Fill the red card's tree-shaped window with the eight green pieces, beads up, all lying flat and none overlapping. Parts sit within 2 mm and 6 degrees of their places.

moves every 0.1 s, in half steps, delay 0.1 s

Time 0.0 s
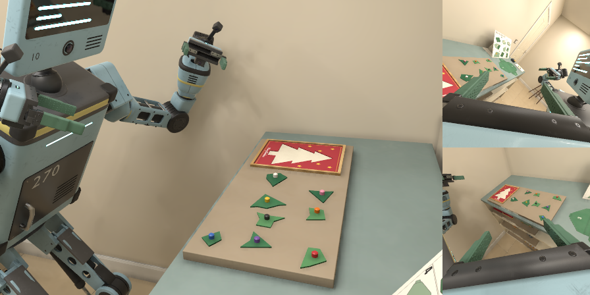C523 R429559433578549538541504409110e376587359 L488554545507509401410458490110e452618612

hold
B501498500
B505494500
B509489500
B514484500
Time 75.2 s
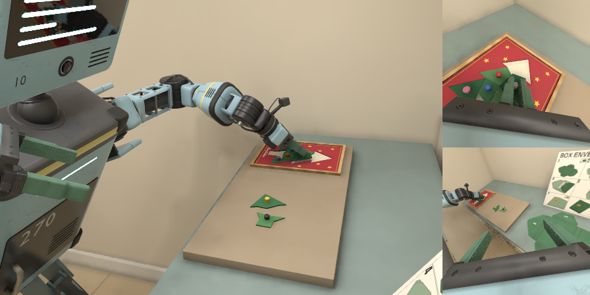C523 R449559371579549538541504409110e396587297 L557622518575565508511500401011e461582568

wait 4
L502502499
hold
L500504500
L498504501
hold
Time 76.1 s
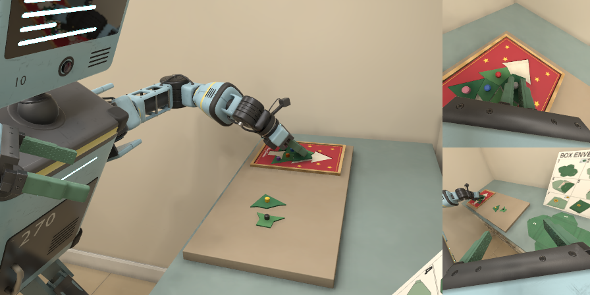C523 R449559371579549538541504409110e396587297 L557623518575565508511500401011e461582568

hold
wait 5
L500502500
L501504502
L501504502
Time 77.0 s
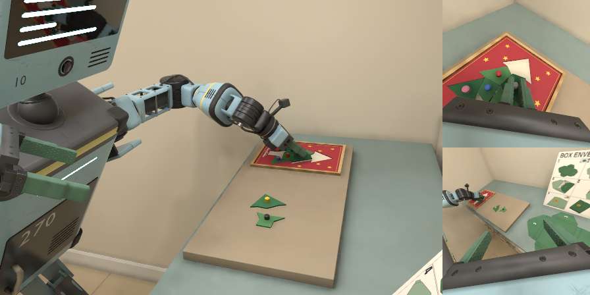C523 R449559371579549538541504409110e396587297 L557623518575565508511500401011e461582568

L500504500
L499504498
L497504497
hold
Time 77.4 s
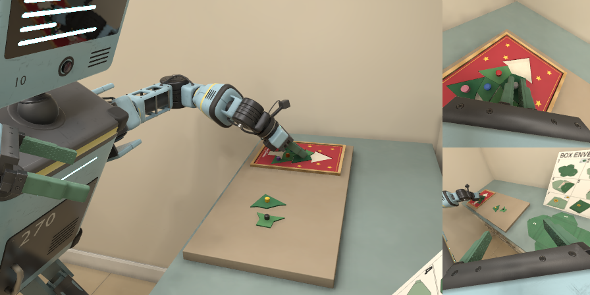C523 R449559371579549538541504409110e396587297 L557624518575565508511500401011e461582568

hold
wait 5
L500502500500498500510
L500502500500498500508
hold
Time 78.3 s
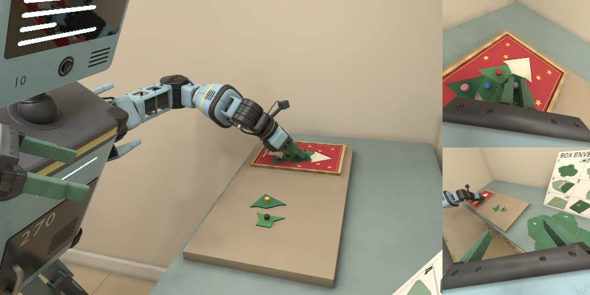C523 R449559371579549538541504409110e396587297 L557624518575565509512500401021e461582568

hold
L499488496
L494466490498498501500
L482456469499490503500
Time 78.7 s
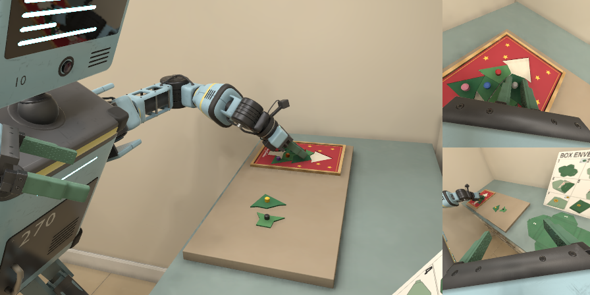C523 R449559371579549538541504409110e396587297 L556621517575565509512499401019e461582568

L463462437500480504500
Re500500500 L451474416500474504509e566458455
L446484409498472507500e575448439
L446490409498470507500
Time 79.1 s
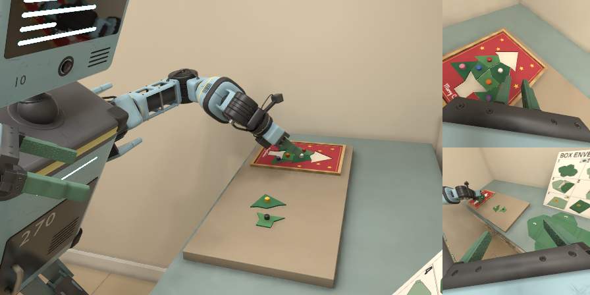C523 R449559371579549538541504409110e396587297 L546615501570568521529499404028e474574559

L444494410498470507500
L445496407498470505500
L445500407496470506500e570462392
L443504408497470508500e560464389
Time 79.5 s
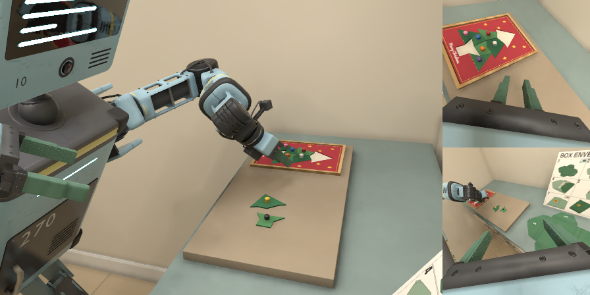C523 R449559371579549538541504409110e396587297 L536614484562571533548499412028e487567544

L443504408497470508500e547452377
L443508408496468506500e533444374
L446508409495468504500e520448374
L455514423495472504500e511466395
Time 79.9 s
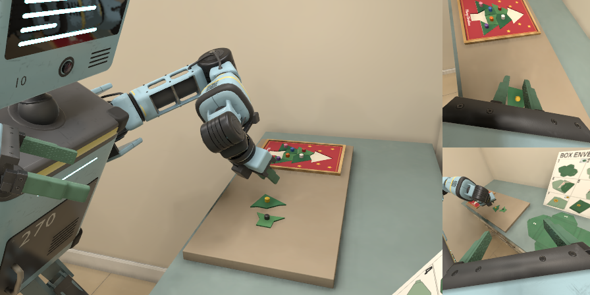C523 R449559371579549538541504409110e396587297 L524615464549574545567500426028e497557518

L471518447495478504500e507488429
L486518473497486503500
L497512493
hold
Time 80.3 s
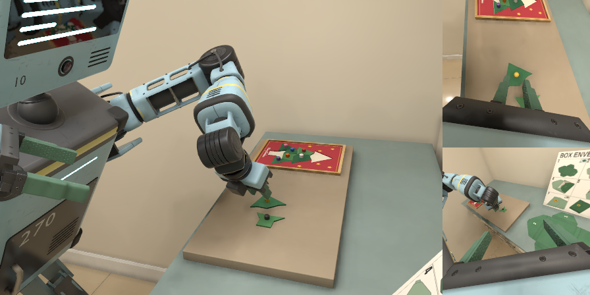C523 R449559371579549538541504409110e396587297 L518619454541577550577500436028e500553500

hold
L501500502
hold
hold
hold
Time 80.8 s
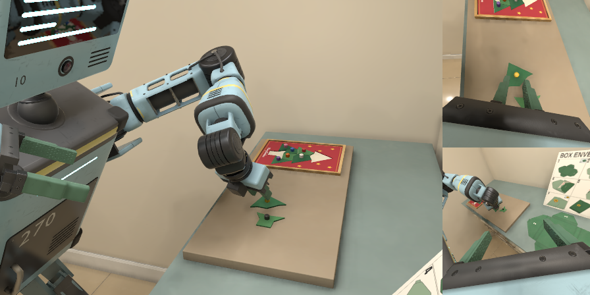C523 R449559371579549538541504409110e396587297 L518619454541577549577500436028e500553501

L508510510
L517520521
L520526524
L519524523
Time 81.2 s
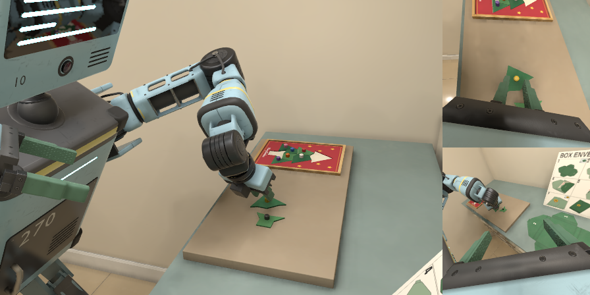C523 R449559371579549538541504409110e396587297 L521623458541577549577500436028e500555504

L513516517
L507510508
hold
hold
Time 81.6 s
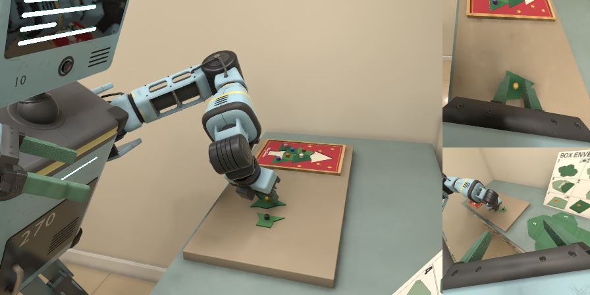C523 R449559371579549538541504409110e396587297 L523625460541577549577500436028e500557506

L500500500500500500472
hold
hold
hold
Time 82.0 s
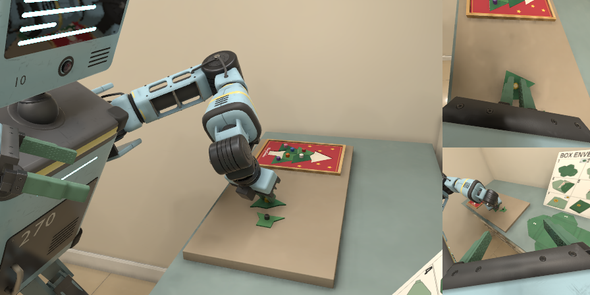C523 R449559371579549538541504409110e396587297 L523625460541577550577500436012e500557506

hold
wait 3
L504480505500504500500
L509464512500510500500
L519468521498522501500
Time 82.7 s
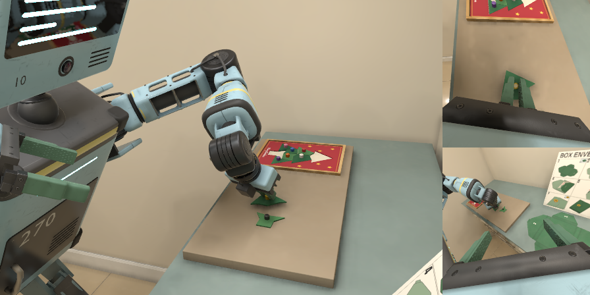C523 R449559371579549538541504409110e396587297 L524622461542577549575500434011e500556507

L527480532500532500500
L532488539500536500500e477494573
L533490537499536498500
L531492535499536498500
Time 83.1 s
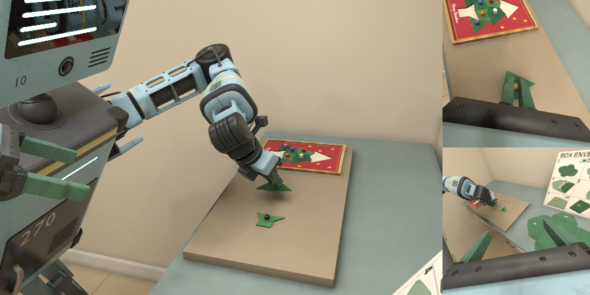C523 R449559371579549538541504409110e396587297 L530618468552577537558500418011e496554520

L531494537502536499500e474534583
L532496539502536499500e471548582
L532498539500538500500e464550580
L531496537500538500500e458542576
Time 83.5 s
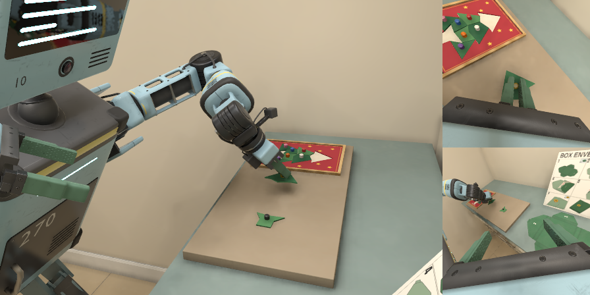C523 R449559371579549538541504409110e396587297 L537617477561577519530500404011e488563541

L531496537500536500500
L531498535500536500500
L531498535500536500500
L531498537500538500500
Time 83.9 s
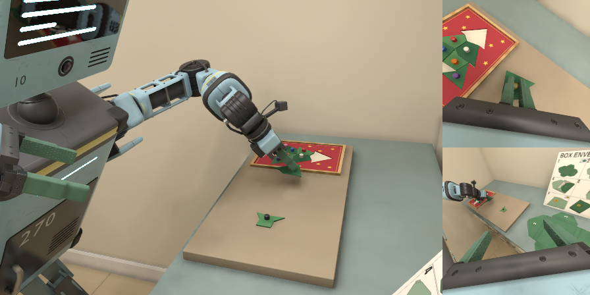C523 R449559371579549538541504409110e396587297 L543616484564577503506500400011e480569552

L531500537500538500500
L529500536499536498500
L529500536499536498500
L530500538500538500500
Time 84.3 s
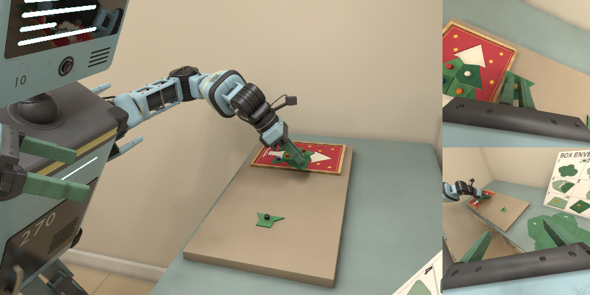C523 R449559371579549538541504409110e396587297 L551616493562577483475499403011e469576563

L530500538502538499500
L529500536502536499500
L529502536500536500500
L529502536500538500500
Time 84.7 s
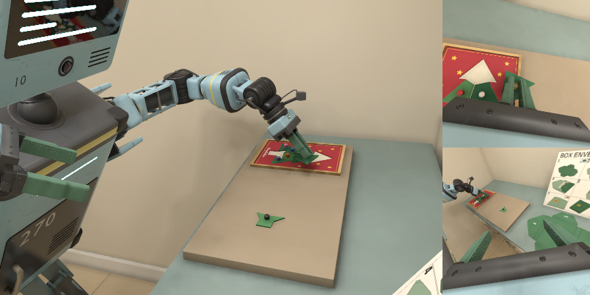C523 R449559371579549538541504409110e396587297 L557616501555577467449499414011e465579565

L529504536502538499500
L529504536502538499500
L529506536500536500500
L529506536500536500500
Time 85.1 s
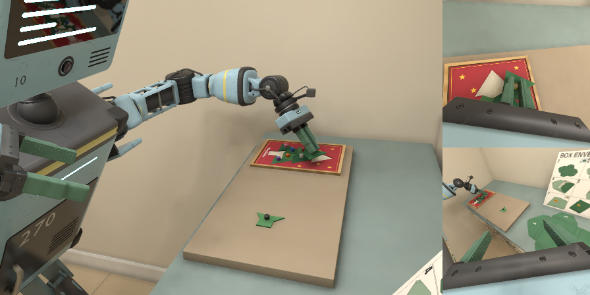C523 R449559371579549538541504409110e396587297 L564617509543577453427499431011e468578563

L526508535502536499500
L522510528502532499500
L517514521500524500500
L509516512
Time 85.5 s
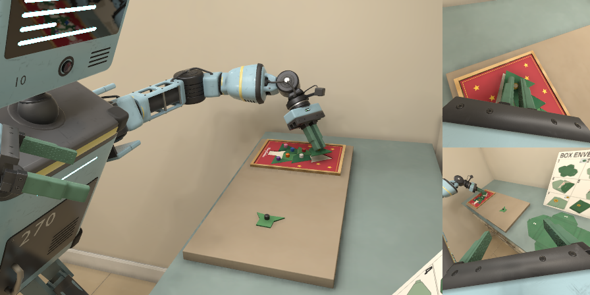C523 R449559371579549538541504409110e396587297 L568619515532577445414499449011e474577559

L504518505502504499500
L501514502
L500508500
L499504498
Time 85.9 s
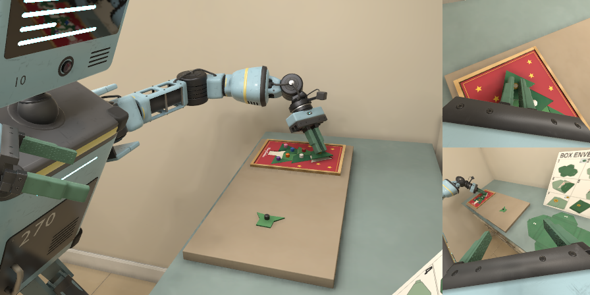C523 R449559371579549538541504409110e396587297 L569622516530577444412499452011e476577557

hold
L500500500
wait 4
L500502500
L500502500497500499500
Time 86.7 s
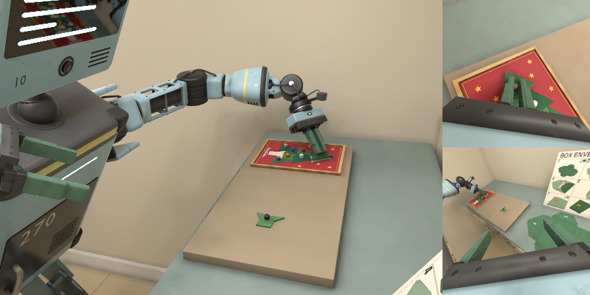C523 R449559371579549538541504409110e396587297 L569623516530577444412499452011e476577557

L500504500
L499506503500500500500
hold
hold
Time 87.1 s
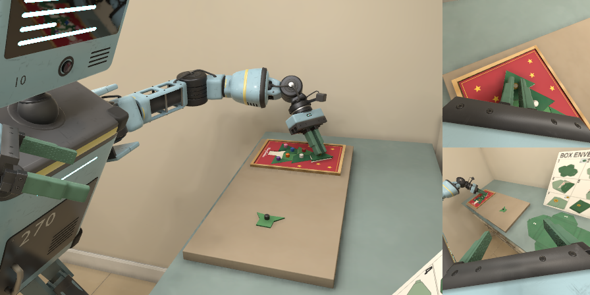C523 R449559371579549538541504409110e396587297 L569624516531577443412499452011e476578557

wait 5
L499500498
hold
hold
L500502500
L500504500
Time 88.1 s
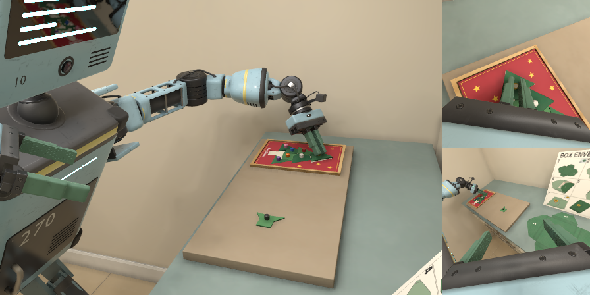C523 R449559371579549538541504409110e396587297 L569624516530577444412499452011e476578557

L500506500
hold
L500502500
L500502500
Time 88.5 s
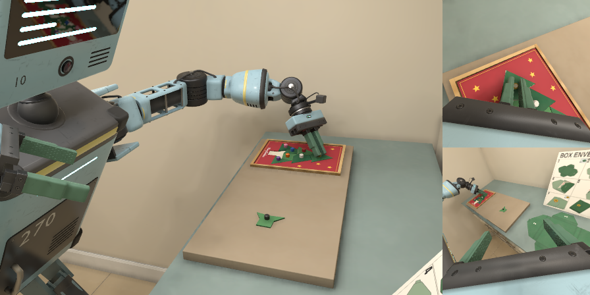C523 R449559371579549538541504409110e396587297 L569625516530577444412499452011e476578557

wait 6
L500502500500500500510
L500502500500500500508
L502500499
hold
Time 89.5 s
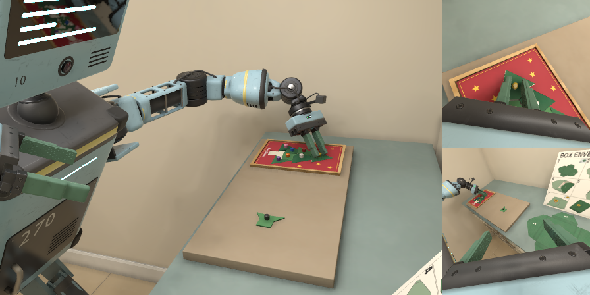C523 R449559371579549538541504409110e396587297 L569625516531577444412499452019e476578557

L499488496500498500500
L493468492500494500500
L480460476500486500500
L464468452497476499500
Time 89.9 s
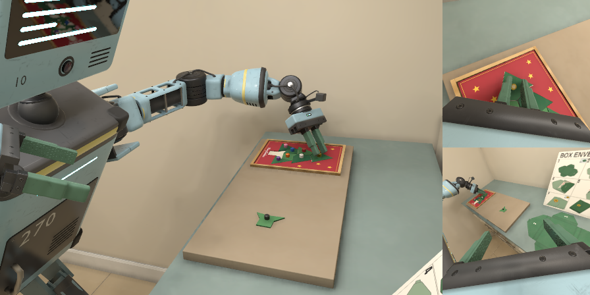C523 R449559371579549538541504409110e396587297 L568620515532577445414499449019e473577559

L453476434497468497509
L449482429497466497500
L449488429497464497500
L449492429495464498500
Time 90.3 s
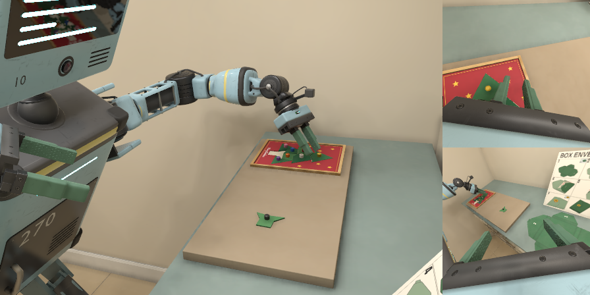C523 R448559371579549538541504409110e396587297 L559616503544575452426500432028e466579564

L448494430496464500500
L448498432497464499500
L450498431499464496500
Re500500500 L452498431499464496500e537474473
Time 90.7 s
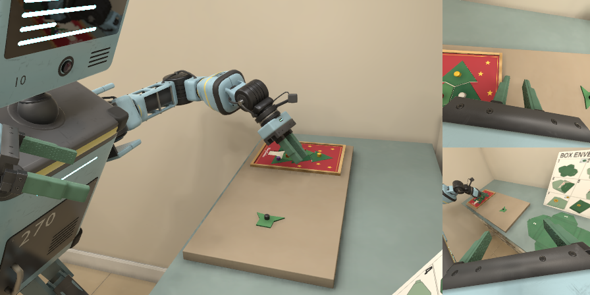C523 R449559371579549538541504409110e396587297 L548615487558573464447500415028e466579565

L452498431497464497500e551464459
L450498431497464497500
L450502431499464498500
L450502431499464498500
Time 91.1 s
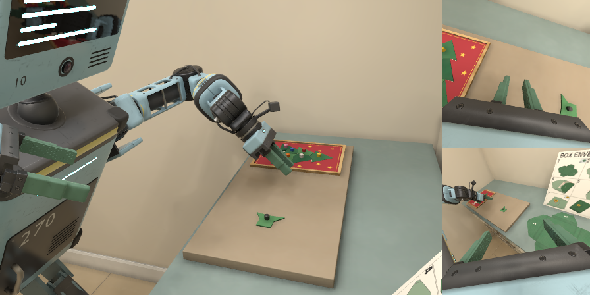C523 R449559371579549538541504409110e396587297 L537614472567571480472500404028e476573557

L450502431499464496500e576458396
L450502431499464496500e571458378
L453504432499464496500e562466367
L453506432499464498500e551476360
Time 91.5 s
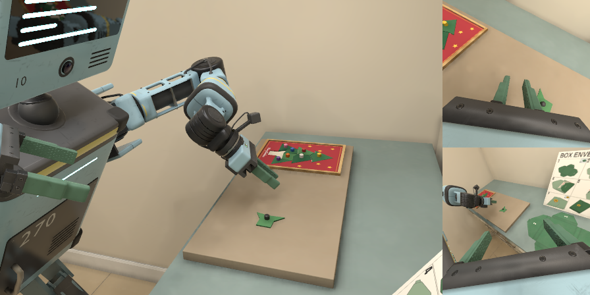C523 R449559371579549538541504409110e396587297 L525615456573569501502500400028e496562527

L453508432501466497500e537476357
L455510434501466497500e518464358
L466514445501470497500e502462377
L481514462499478498500e492470413
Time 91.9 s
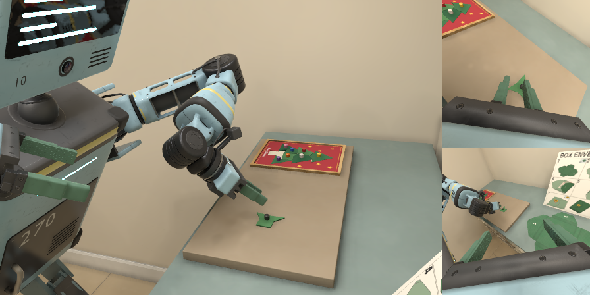C523 R449559371579549537541504409110e396587297 L516616443572567518524500403028e501558503

L493512481499486498500e492478452
L500508494e494484479
L502504499e496488495
hold
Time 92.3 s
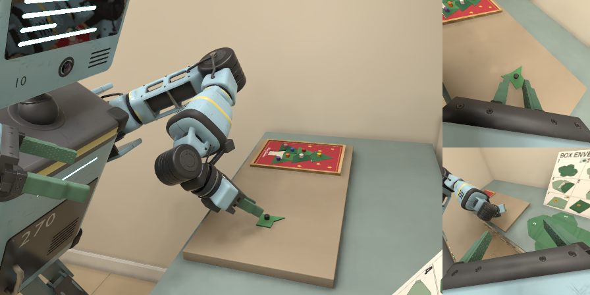C523 R449559371579549538541504409110e396587297 L514619438570566527536500407028e499552489

hold
hold
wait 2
L515510505
L527520509
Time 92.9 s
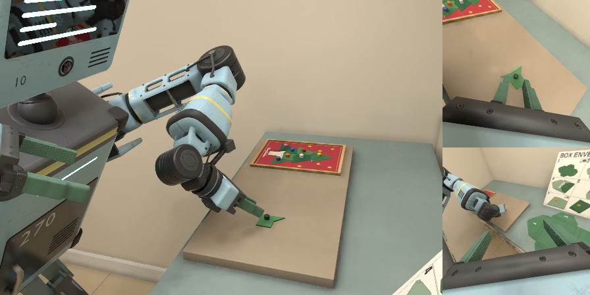C523 R449559371579549538541504409110e396587297 L514619438570566527535500406028e499552490

L530524512
L527522509
L518518508
L510510505
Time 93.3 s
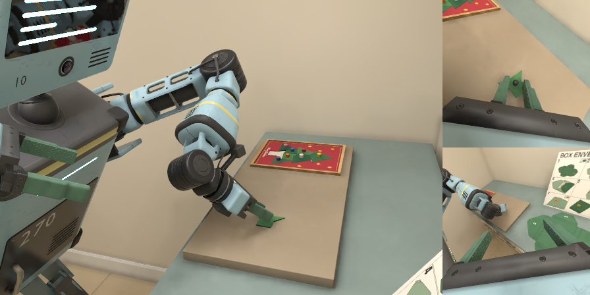C523 R449559371579549538541504409110e396587297 L520624440570566527536500407028e501555493

hold
hold
L499500498500500500472
hold
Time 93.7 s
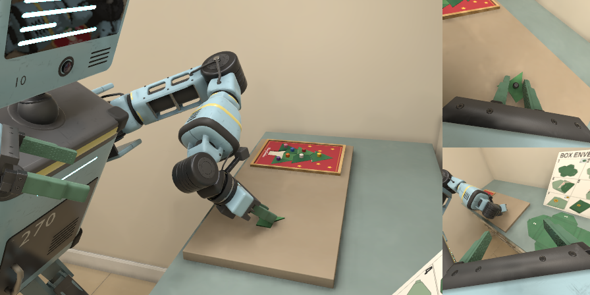C523 R449559371579549538541504409110e396587297 L521625440570566527536500407028e501556493

L500500500
hold
hold
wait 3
L503480507500504500500
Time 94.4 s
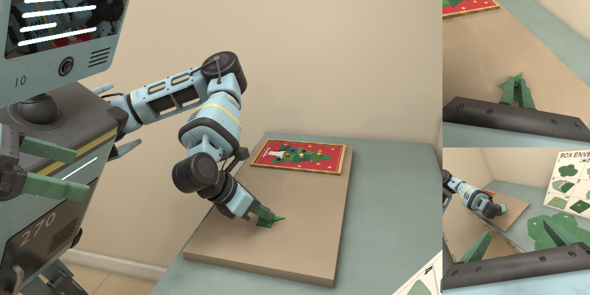C523 R449559371579549538541504409110e396587297 L521625440570566527536500407011e501556493

L509462518500510500500
L521466539500522500500e485476579
L531478559500532500500e480488615
L533486569500536500500e476522640
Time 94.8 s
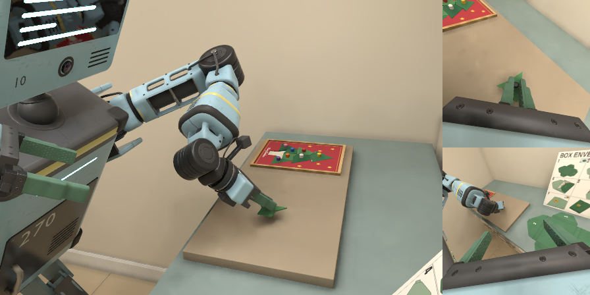C523 R448559371579549538541504409110e396587297 L523619444572566520527500404011e499552503

L531490570500536500500e470552651
L530496572500536500500e453562651
L529494575500536500500e434568645
L525496576500536500500e419574634
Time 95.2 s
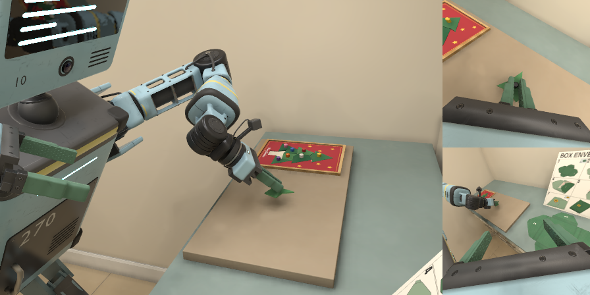C523 R449559371579549538541504409110e396587297 L530617460575567500500500400011e491560534

L523496577500536500500e406564617
L523498577500536500500e400564603
L521498578500536500500
L518500581501536497500
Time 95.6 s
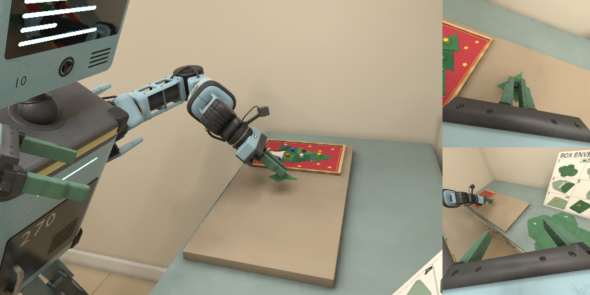C523 R449559371579549538541504409110e396587297 L535616476571567479473499404011e472575561

L516500580501538497500
L513500579500538500500
L510500577501536502500
L508502576502536499500
